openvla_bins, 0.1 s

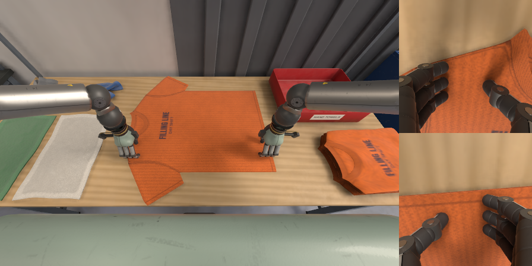R 295 63 741, 0 54 84, 0 84 -54, 46, tips 0 -33 145, 23 31 146, 0 31 146, -23 31 146. L -298 69 738, 0 54 84, 0 -84 54, 46, tips 0 33 145, 23 -31 147, 0 -31 147, -23 -31 147. Base. Head 0 57. Camera 1479, 0 -54 -84

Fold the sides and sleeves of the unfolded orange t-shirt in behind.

128 128 129 128 128 128 93 128 128 128 128 128 128 128 128 128 128 128 128 128 128 129 128 128 128 93 128 128 128 128 128 128 128 128 128 128 128 128 128 128 128 128 128
